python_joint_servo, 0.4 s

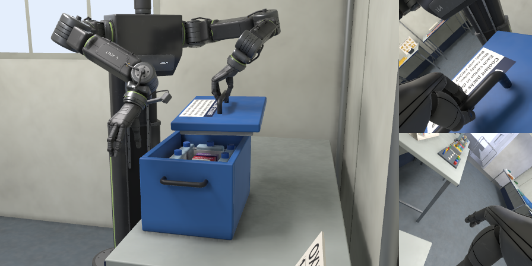R joints 96 28 -122 72 65 -74 110, 647 -263 275, 0 -3 -100, 55 -83 2, 81, tips 13 -10 103, 20 89 104, 6 89 105, -8 33 56, -18 32 50. L joints 102 41 -111 95 133 -76 -89, 448 138 352, 0 7 -100, 68 73 5, 0, tips 12 -32 103, 18 -44 105, 3 -42 105, -11 -44 102, -24 -47 91. Torso joints 800. Base. Camera 1737 -589 580, -87 43 -23, 44 90 0
right.servo_j([1.668, 0.486, -2.121, 1.256, 1.134, -1.295, 1.923])
right.gripper.move(0.081)
right.move_thumb(0.013, -0.010, 0.103)
right.move_index(0.020, 0.089, 0.104)
right.move_middle(0.006, 0.089, 0.105)
right.move_ring(-0.008, 0.033, 0.056)
right.move_little(-0.018, 0.032, 0.050)
left.servo_j([1.773, 0.716, -1.932, 1.657, 2.313, -1.329, -1.554])
left.gripper.move(0.000)
left.move_thumb(0.012, -0.032, 0.103)
left.move_index(0.018, -0.044, 0.105)
left.move_middle(0.003, -0.042, 0.105)
left.move_ring(-0.011, -0.044, 0.102)
left.move_little(-0.024, -0.047, 0.091)
torso.move(0.800)
base.move(0.000, 0.000, 0.000)

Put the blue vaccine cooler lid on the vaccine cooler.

right.servo_j([1.676, 0.492, -2.122, 1.279, 1.130, -1.304, 1.937])
right.move_index(0.019, 0.089, 0.104)
right.move_middle(0.005, 0.089, 0.105)
right.move_ring(-0.009, 0.033, 0.056)
left.servo_j([1.782, 0.731, -1.931, 1.678, 2.312, -1.327, -1.547])
left.move_thumb(0.012, -0.056, 0.092)
left.move_index(0.016, -0.028, 0.097)
left.move_middle(0.004, -0.041, 0.104)
left.move_ring(-0.010, -0.039, 0.100)
left.move_little(-0.023, -0.045, 0.091)
base.move(0.054, -0.049, -0.092)
